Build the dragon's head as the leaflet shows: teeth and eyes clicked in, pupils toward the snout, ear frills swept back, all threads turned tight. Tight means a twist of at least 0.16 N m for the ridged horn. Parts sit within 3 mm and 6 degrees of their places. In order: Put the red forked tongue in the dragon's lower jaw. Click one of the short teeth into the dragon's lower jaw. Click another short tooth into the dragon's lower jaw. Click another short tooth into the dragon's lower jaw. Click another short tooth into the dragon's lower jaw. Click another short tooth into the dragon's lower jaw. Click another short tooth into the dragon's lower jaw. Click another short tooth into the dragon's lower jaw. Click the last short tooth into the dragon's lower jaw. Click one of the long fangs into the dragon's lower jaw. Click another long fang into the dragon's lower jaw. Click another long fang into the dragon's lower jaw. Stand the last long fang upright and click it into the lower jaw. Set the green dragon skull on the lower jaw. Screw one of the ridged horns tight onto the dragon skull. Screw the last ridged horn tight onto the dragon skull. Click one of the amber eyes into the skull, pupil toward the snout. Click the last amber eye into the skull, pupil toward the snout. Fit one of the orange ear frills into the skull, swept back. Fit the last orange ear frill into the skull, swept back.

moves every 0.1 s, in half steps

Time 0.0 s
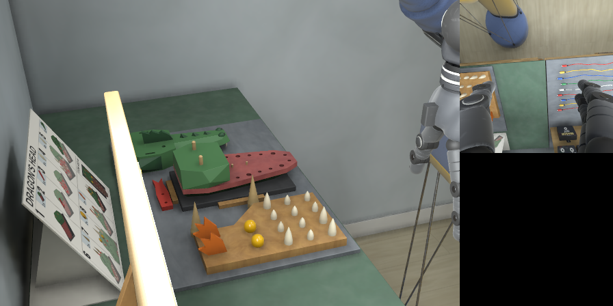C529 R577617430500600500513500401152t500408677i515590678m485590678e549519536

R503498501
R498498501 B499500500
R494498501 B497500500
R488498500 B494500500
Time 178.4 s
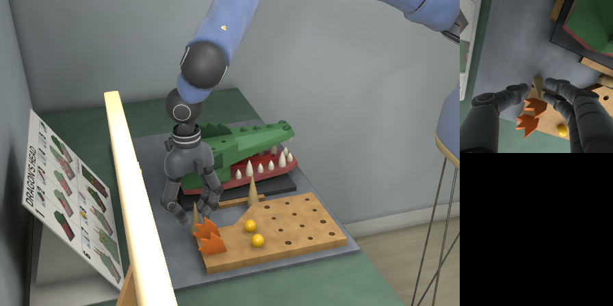C529 R472680509501600500583500556026t500475677i515523678m485523678e525545595

R503532498t500505500i500494500m500494500e481546507
R502518499t500505500i500494500m500494500e488528500
Rt500505500i500494500m500494500
R503500498t500505500i500494500m500494500
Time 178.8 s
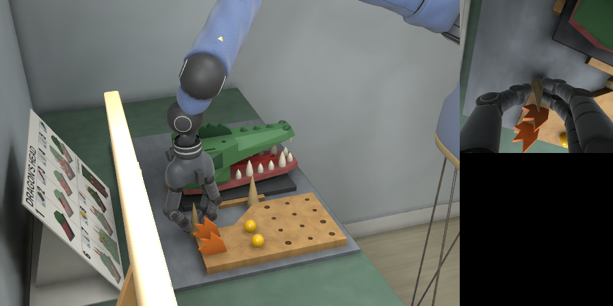C529 R472685509500600500583500556014t500480677i515517679m485517679e522550596

Rt500502499i500498499m500498499
Rt500506497i500495497m500495497
Rt500511495i500493496m500492496
Rt500512495i500492496
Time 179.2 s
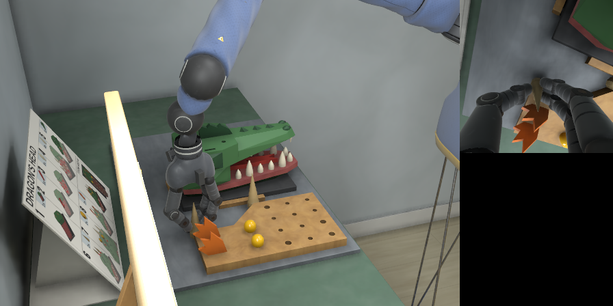C529 R472685509500600500583500556012t500481676i515515678m485515678e522550596

Ri500492497m500492497
hold
R502494499
R502488499
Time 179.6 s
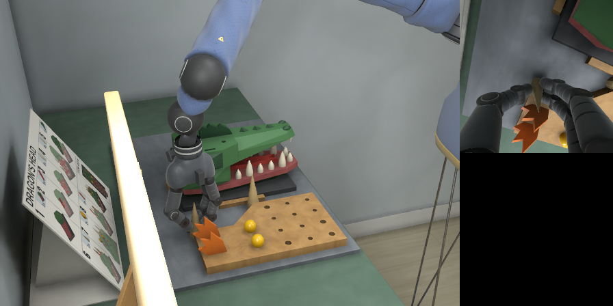C529 R472685509500600500583500556011t500482676i515515677m485515678e522550596

R502468499
R503446498
R502420499
R502404499
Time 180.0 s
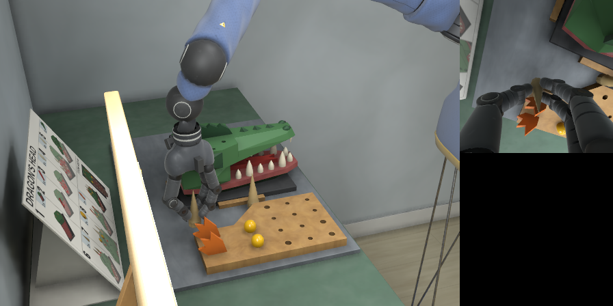C529 R472675509500600499583500556011t500482676i515515677m485515678e525544598

R502394499
R504394502502494499500e531440498
R501402513502472499500
R500414523502450499500
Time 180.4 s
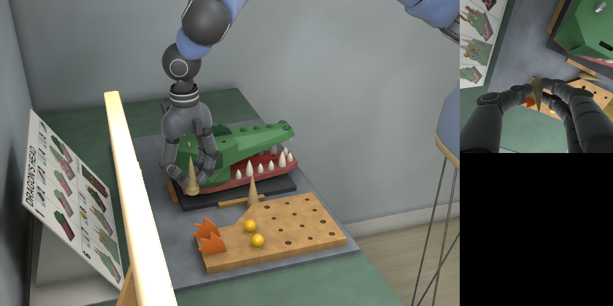C529 R472653511500600500578500563011t500482676i515515677m485515678e532531599

R500434531502440499500
R499448538503438498500e522466510
R499464545503436498500e513480518
R498474548503436498500e506492529
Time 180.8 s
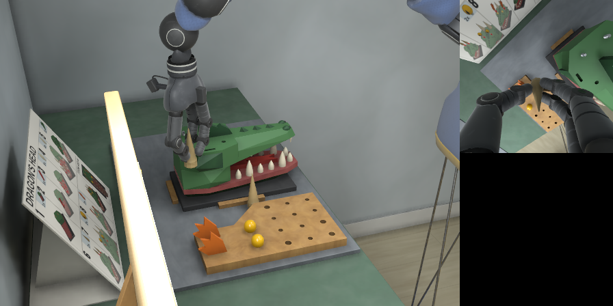C529 R472642519500600501542499591011t500482676i515515677m485515678e537521603

R498482550502436499500e502498534
R498488550502436499500e498504536
R499494552503436501500e498506539
R501498553504436500500e495510543
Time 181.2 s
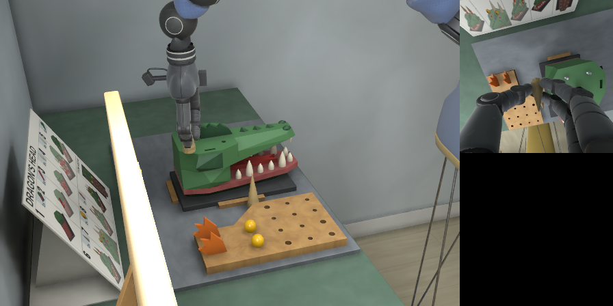C529 R471640530500600502496498600011t500482676i515515677m485515678e538521612

R500496558504436500500e497510546
R499498561503438501500e504502546
R498498559503446501500e502508550
R500498554503456501500e498514548
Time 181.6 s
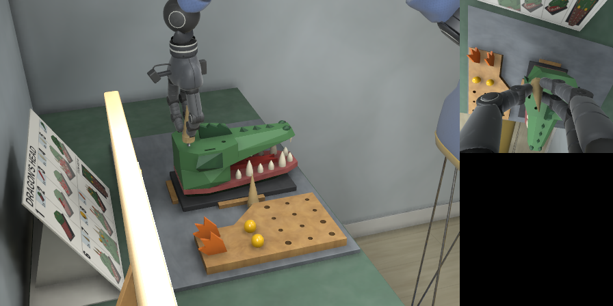C529 R470640543497600504453496588011t500482676i515515677m485515678e539521623

R501508537502472499500
R500514516500486500500
R501510502
hold
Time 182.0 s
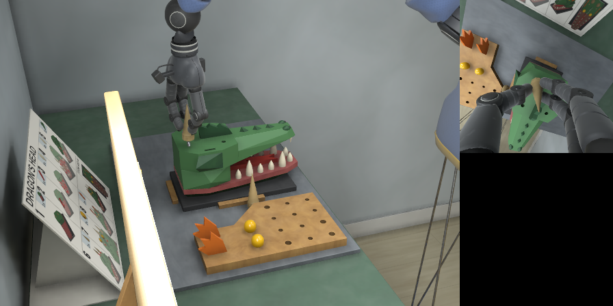C529 R469642548497600503441495581011t500482676i515515677m485515678e539523628

hold
hold
hold
R503498501
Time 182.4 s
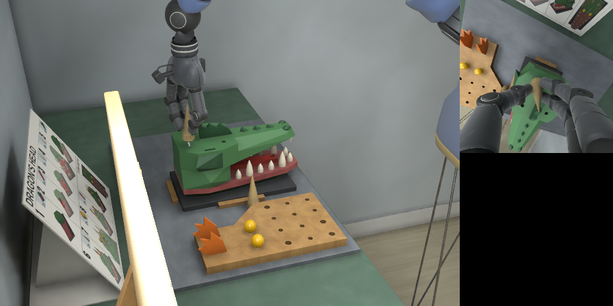C529 R469642548497600504442495581011t500482676i515515677m485515678e539523628

R500500500501500497500
R497504499500498496500
R499506498498500497500
R500506500
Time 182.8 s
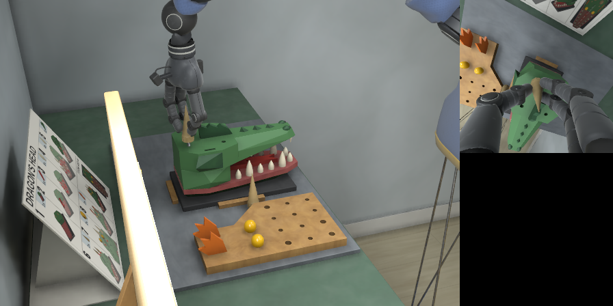C529 R469644549499600503441497581011t500482676i515515677m485515678e538524628

R502504499500500500500
R503504498
R503506498
R503506498
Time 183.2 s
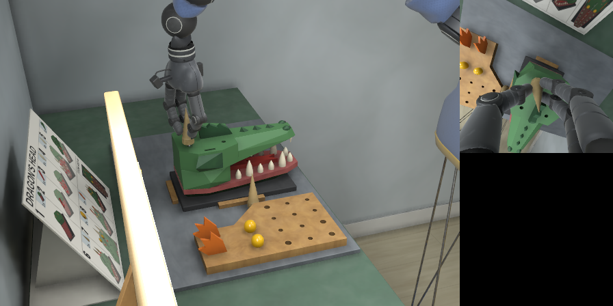C529 R469645549499600503441497581011t500482676i515515677m485515678e537525628

R502504499
R502504499
hold
hold
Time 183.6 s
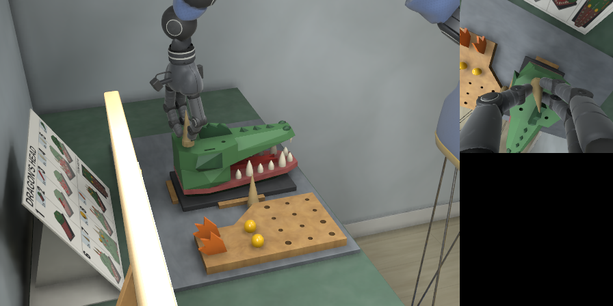C529 R469647549499600503441497581011t500482676i515515677m485515678e537526628

R503498498
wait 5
R502498499500528500500
R502498499500558500500t500512496m500491497
R501498497500584500500
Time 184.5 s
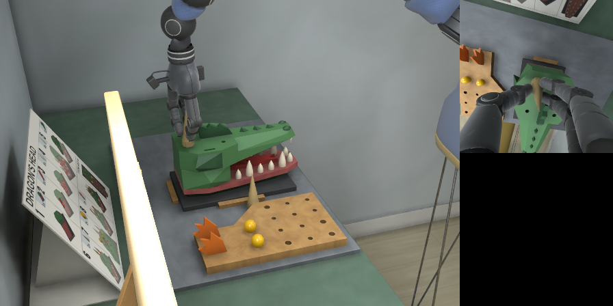C529 R469646549500600503466498594011t500482676i515515677m485515678e536528629

R501498497500598500500
R501498497500602500500
R500498500500604500500e482534509
R502498499502604499500
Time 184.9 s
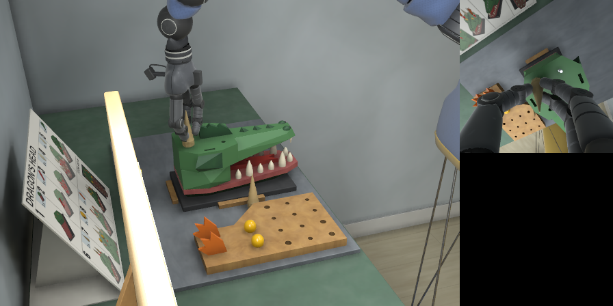C529 R468646549502600501540498592011t500482676i515515677m485515678e532535632

R502498499502602499500
R502498499500600500500
R503498501500600500500
R504498502502600499500e489530513
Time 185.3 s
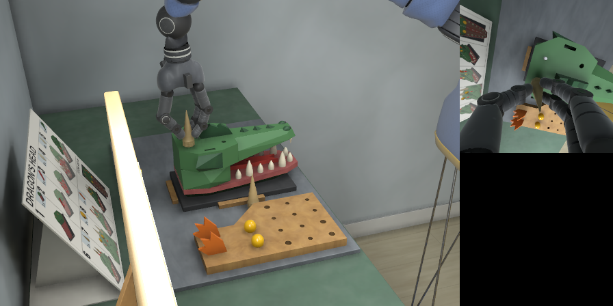C529 R468646549503600499591497541010t500482676i515515677m485515678e530542637

R503500501502600499500
R504498500500598500500
R504498500500596500500
R504498500502596499500e493524511
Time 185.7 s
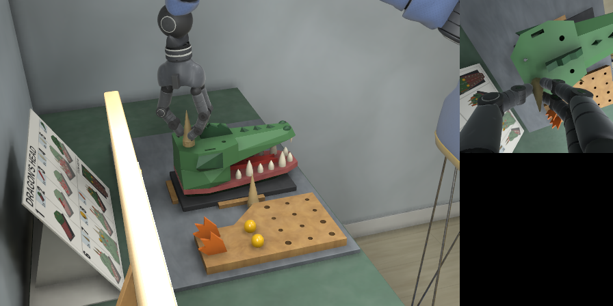C529 R468647550502600497596497471010t500483676i515515678m485515678e528548641

R503498498502594499500
R505498497500590500500e503498505
R506498499500588500500e505492504
R506498499500588500500
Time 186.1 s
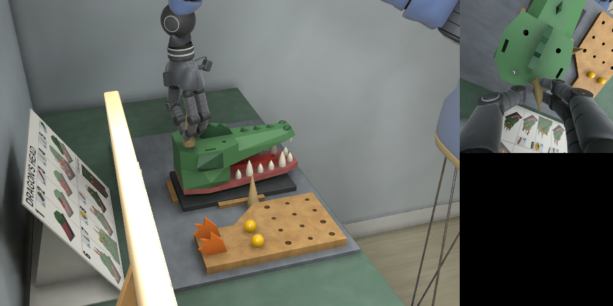C529 R469647550500600497557497418010t500482676i515515678m485515678e529548642

R503498498500592500500
R503498498500594500500e496514505
R503498498500592500500e503490498
R503498498500588500500
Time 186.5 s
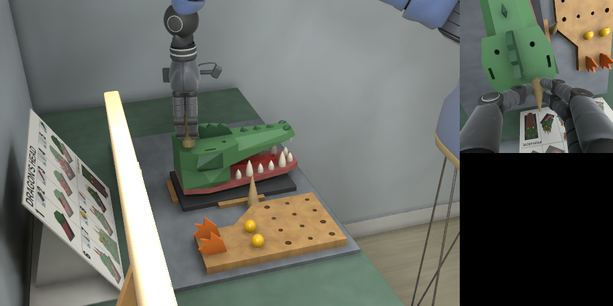C529 R469647550498600497493497400010t500483676i515515678m485516678e529549643

R503498498500586500500e496512500
R502500496500586500500e499500494
R502498496500588500500e503484489
R502498496500590500500
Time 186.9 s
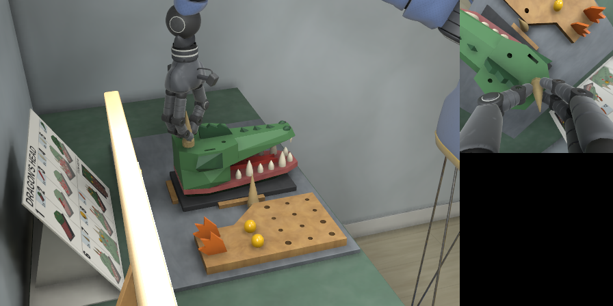C529 R469647550497600498435497424010t500483676i515515678m485515678e529547642

R502498496500588500500e493514497
R502498496500586500500e500494488
R502498496500580500500e513460478
R502498496500564500500e516450476
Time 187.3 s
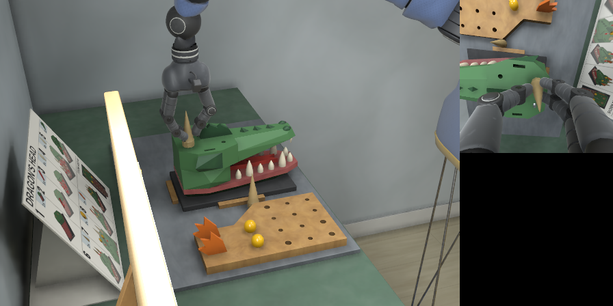C529 R469647549497600500403497474010t500483676i515515677m485515678e530544640

R501498497501536502500t500511495i500493498m500490496
R502498499
hold
hold
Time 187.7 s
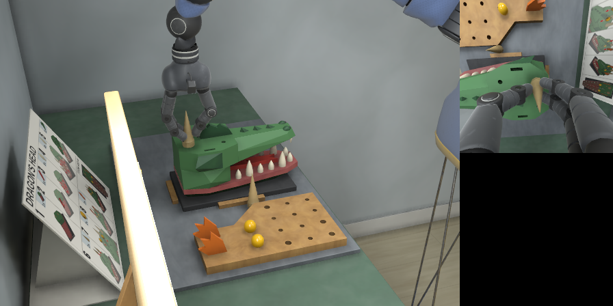C529 R469647549497600501401497484010t500482676i515515678m485515678e531540638

R504498500498500497500t500508497i500495499m500493498e501496495
R505496501499496494500t500502500i500499500m500499500e504488491
R505492501499480494500t500499500i500501500m500501500
R504490502501460497500t500497500i500502500m500502500
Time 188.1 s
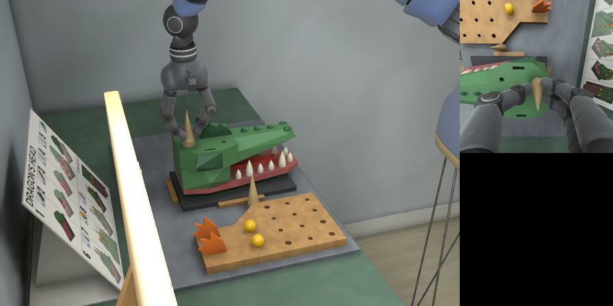C529 R470646550500600499403500475013t500481677i515517678m485516678e532538638

R504492502500434500500i500502499m500503499e507482491
R503494501500414500500m500502500e511474487
R500494500500404500500i500500499
R499496498500400500500
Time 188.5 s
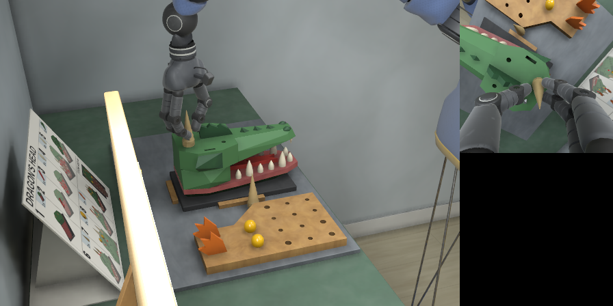C529 R469646550500600500437500423017t500479676i515519678m485519678e534533636

R498496501500400500500e511476484
R500496500500398500500t500501500
R499496498500398500500e513472478
R499496498500398500500
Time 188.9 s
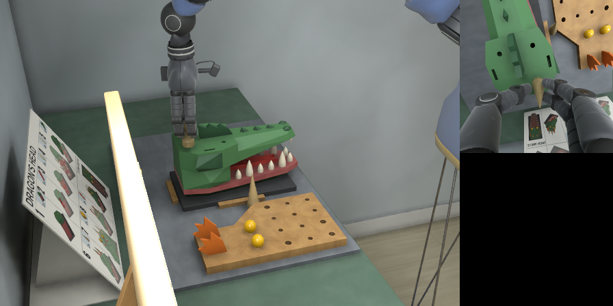C529 R469645550500600500506500400017t500480676i515519678m485519678e537526632

R499496498498396501500e512472477
R500496496498396501500
R501496497501398502500
R501498497501396502500t500499500m500501500e514472468
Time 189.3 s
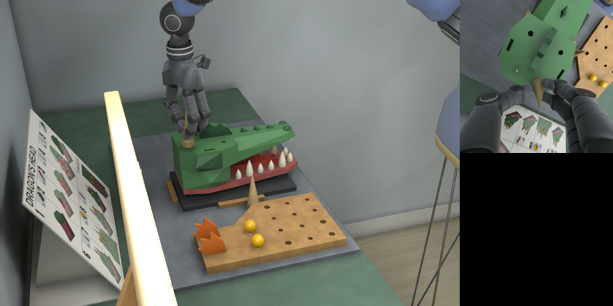C529 R468645550500600500574500432016t500480676i515519678m485519678e541520627

R501498495500394500500m500502500
R501498495500392500500e516472465
R501496495498392501500i500501500
R501496495498392501500e520472463
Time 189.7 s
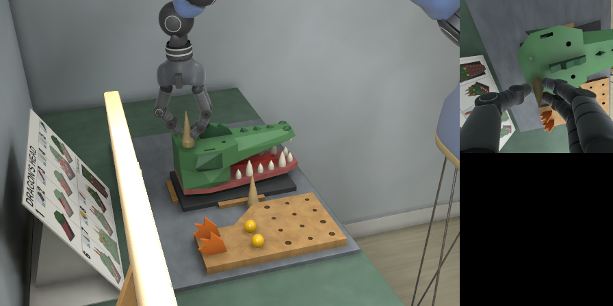C529 R467645549500600500600500505018t500479676i515519678m485521678e545513620

R502496496500392500500t500499500
R504496495500394500500
R506496494498398501500e503494486
R505498497498400501500e496504500
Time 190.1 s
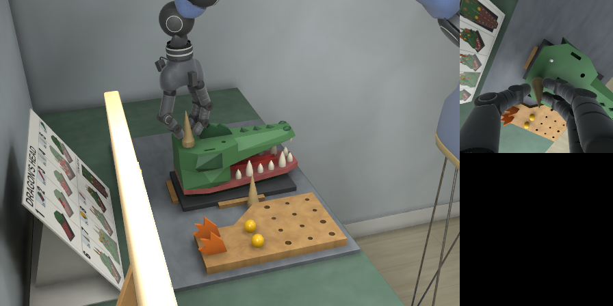C529 R468645548500600500568500573020t500478676i515520678m485521678e549507613

R505498497498400501500e494506501
R505496497500402500500e495506499
R507496496500402500500e495506499
R507498496500400500500e496506500
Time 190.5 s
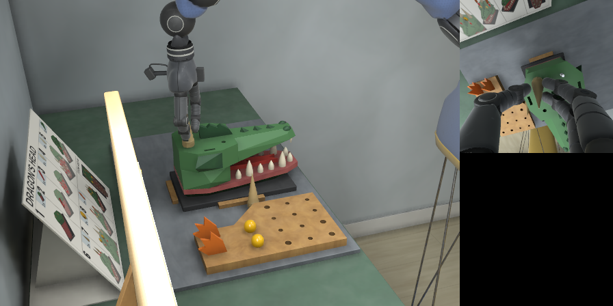C529 R469645548500600500502500600020t500478676i515520678m485521678e549507613

R506498499500400500500e496504500
R507496500500402500500e497504502
R505498501500406500500e492510507
R504504500500418500500e482524520
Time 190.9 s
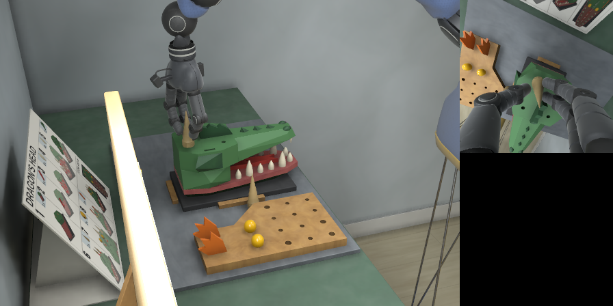C529 R469646548500600500437500577020t500478676i515520678m485521678e549507614

R504508500500438500500e476530526
R502504499500468500500e481522516
R503500498
hold
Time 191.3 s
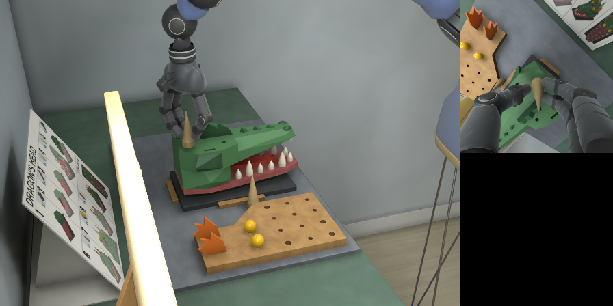C529 R469647549500600500422500562020t500478676i515520678m485521678e547510618

hold
hold
R501496497t500502500i500498500m500497499e490512503
Rt500504500i500496500m500494499e488516507
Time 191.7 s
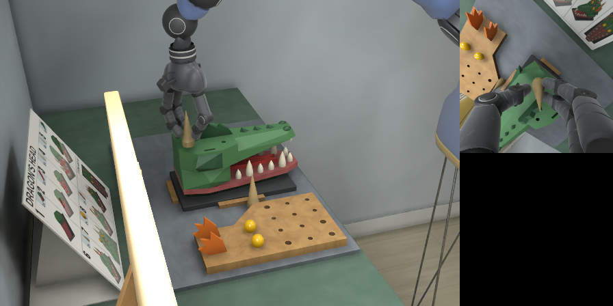C529 R469646548500600500422500563018t500479676i515520678m485520678e546511618

Rm500495500
Rt500504500i500496500m500501500
Rt500499500i500501500m500499500
R502498496500504500500t500504498i500497499m500495498
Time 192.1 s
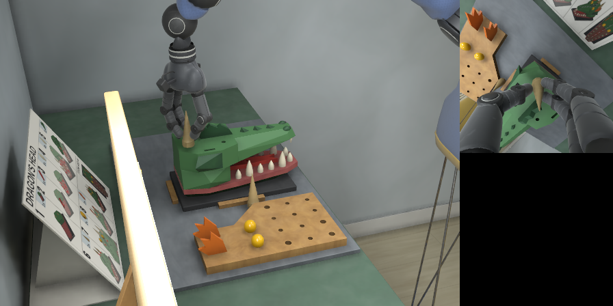C529 R469646548500600500422500563015t500482676i515518678m485519678e546512619

R502498496500526500500t500507497i500494498m500491497
R501498497500554500500t500505498i500496498m500495498
R500498496500582500500t500505498i500496498m500495498
R498496497500598500500t500507498i500495498m500494498
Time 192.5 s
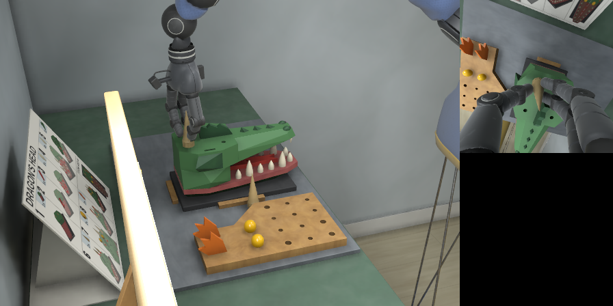C529 R469647548500600499458501591012t500483676i515517677m485517678e543515622

R498498497500606500500t500508497i500494498m500493498
R498498497501606502500t500510496i500492497m500492497
R499498498503606501500m500491497e477538516
R499496498502606499500t500510496
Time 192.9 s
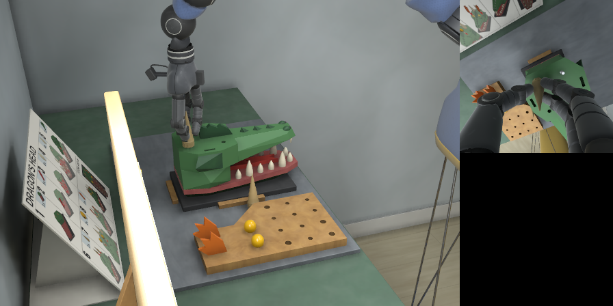C529 R468647548500600500534500594010t500484675i515517677m485516678e539523628

R497496499500606500500e480536517
R498498501500604500500
R501498502500602500500
R501498502500602500500
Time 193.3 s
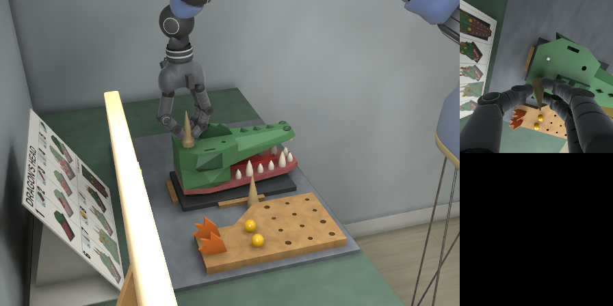C529 R468647549500600499589500545010t500484675i515517677m485516678e535530632

R501498502503602501500e485532509
R503496501502602499500
R503498501500602500500
R504498502500602500500e487530513
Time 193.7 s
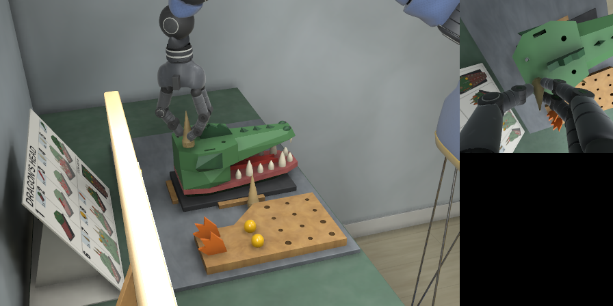C529 R468647549500600499596500471010t500484675i515517677m485516678e532537636

R504498502502602499500
R504496500502602499500
R504498500500602500500e487530510
R506498499500600500500
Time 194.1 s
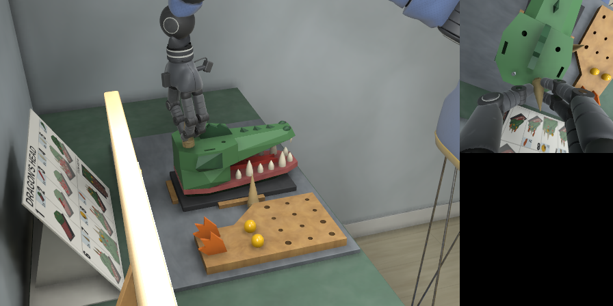C529 R468647550500600499551499414010t500484675i515517677m485516678e530542639

R506496499500598500500
R506498499502596499500e490526503
R506498499502592499500
R505498497502590499500e495512499
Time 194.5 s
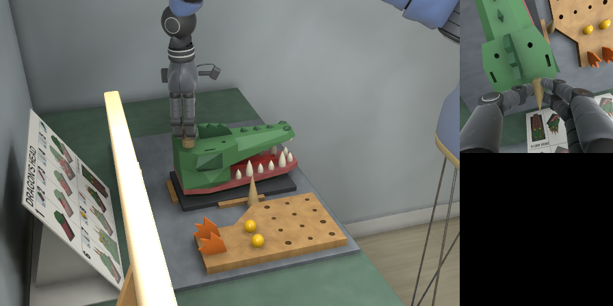C529 R469647550500600500484500401010t500484675i515517677m485516678e528547640

R505498497500590500500e496508500
R507498496500590500500e499500498
R505498497500590500500e503490493
R506498494500594500500
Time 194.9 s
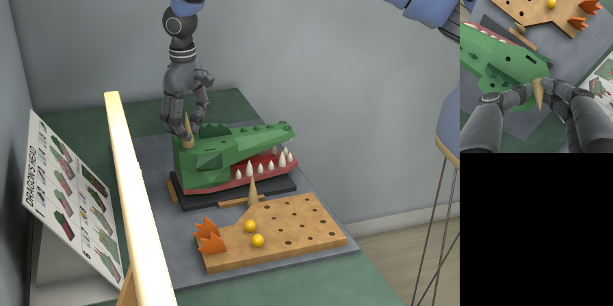C529 R469647550500600500426500433010t500484676i515517677m485516678e529546640

R506496494500594500500e495512499
R504498495500584500500e504484491
R504498495500568500500e512460481
R502496496500538500500
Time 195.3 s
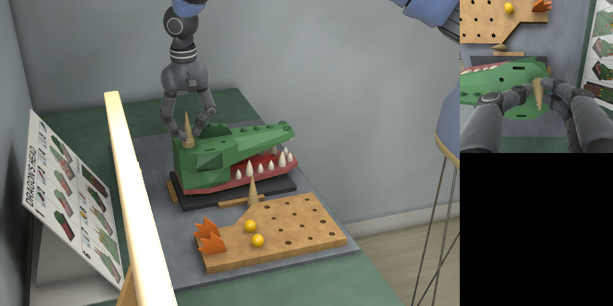C529 R470647549500600500402500482010t500484676i515517677m485516678e530542638

hold
hold
R502498499500500500500t500507497i500495498m500494498e501498497
Rt500502499i500498499m500498499e503492493
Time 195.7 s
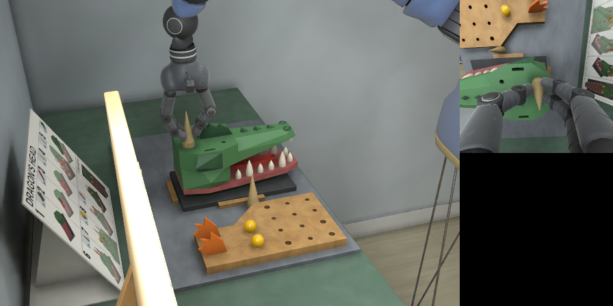C529 R470647549500600500401500484010t500483676i515517677m485516678e531540638

Rt500499500i500501500m500501500
R503496498t500498500i500502500m500503500e501496497
Ri500502500m500502500e501498497
hold
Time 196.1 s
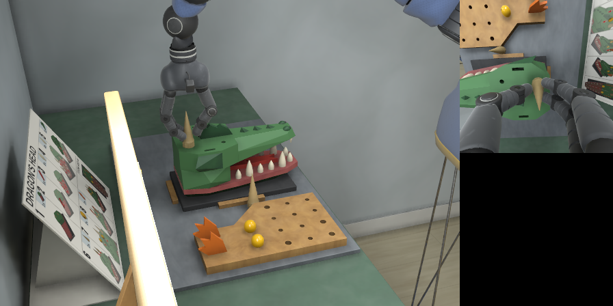C529 R470647549500600500401500484015t500481676i515519677m485518678e532538637

R503496501500496500500
R503492501500480500500
R503488501500458500500
R503490501500432500500e507482491
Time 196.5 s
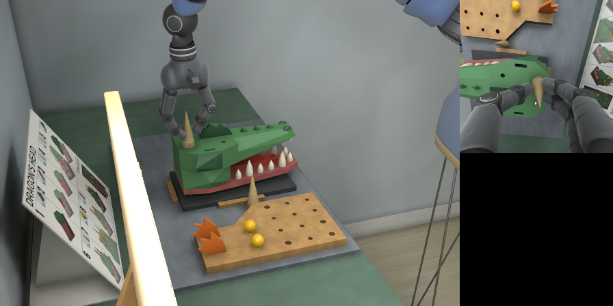C529 R470645550500600499407500463015t500481676i515519677m485518678e532537637

R500494500500412500500e509476488
R500496500500402500500
R500498500500400500500e510478485
R499498503500400500500t500499500i500499500m500501500
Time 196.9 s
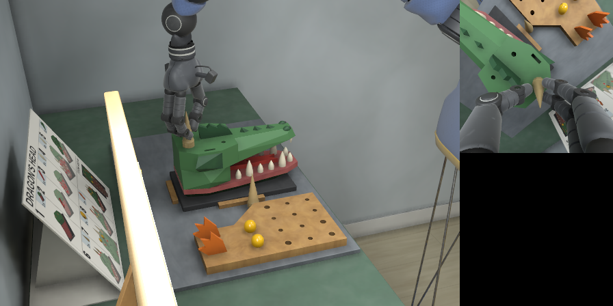C529 R469646550500600500454500411015t500481676i515520677m485519678e535531635

R500496500498398501500e513472483
R499496498498398501500
R499496498501398502500
R499498498501396502500e512474474
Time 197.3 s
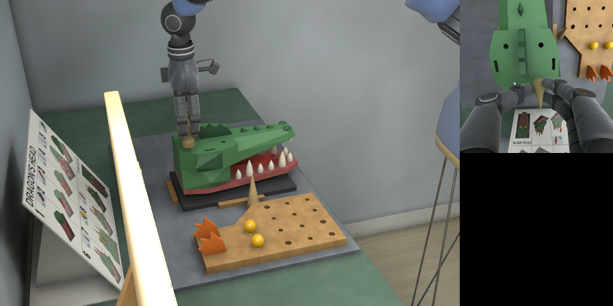C529 R468646550500600500527500404016t500480676i515519677m485519678e538525631

R498496497500396500500
R500496496500396500500e513472471
R500496496498398501500
R502496496500398500500e514472468
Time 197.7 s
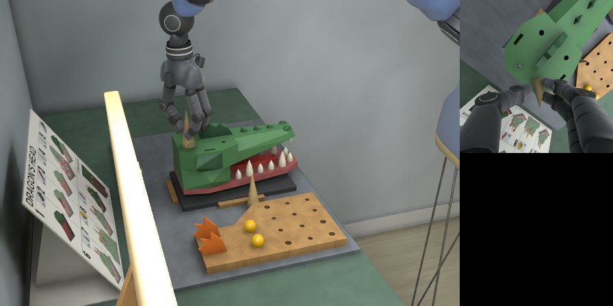C529 R468645550500600499586499449016t500480676i515519677m485519678e542518625

R501498497500396500500
R501496495498394501500t500499500i500501500e519470461
R501498495498392501500
R504496495499392503500
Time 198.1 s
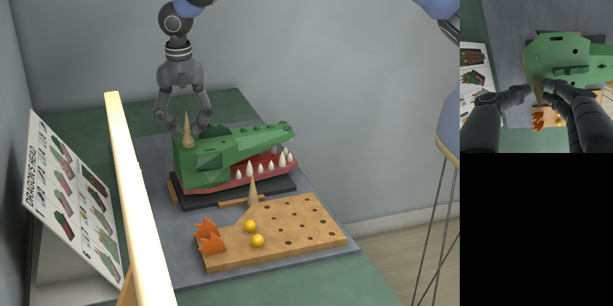C529 R468646549500600500597500525018t500480676i515519677m485520678e546511617

R504496495501394502500
R504496495500398500500e505492481
R504496495500400500500t500499501e495504496
R505498497498402501500i500501501m500501501e495506503
